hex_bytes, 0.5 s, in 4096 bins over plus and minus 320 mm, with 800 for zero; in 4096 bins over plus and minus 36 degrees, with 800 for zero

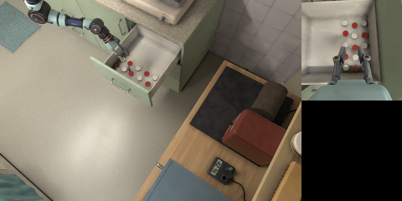R -270 1152 751, 51 78 -36, -57 0 -82, 36. Base. Camera 1337, -8 93 36, 100 8 0

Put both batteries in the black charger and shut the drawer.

717801929800800800A13800800800
